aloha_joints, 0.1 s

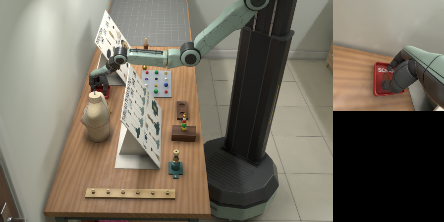R joints 51 37 58 -13 -59 32, 534 -593 24, 10 2 -99, 20 -98 0, 22, tips 19 28 148, 20 85 150, 8 52 89, -13 49 79. Torso joints 649. Base. Camera 1620 708 1163, -63 -49 -61, -62 78 2
[0.894, 0.644, 1.007, -0.234, -1.036, 0.566, 0.19, 0.019, 0.028, 0.148, 0.020, 0.085, 0.150, 0.008, 0.052, 0.089, -0.013, 0.049, 0.079, 0.649, 0.000, 0.000, 0.000]

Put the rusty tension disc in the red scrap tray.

[0.894, 0.637, 1.087, -0.225, -1.106, 0.547, 0.18, 0.019, 0.027, 0.148, 0.020, 0.084, 0.150, 0.008, 0.052, 0.090, -0.013, 0.049, 0.079, 0.649, 0.000, 0.000, 0.000]
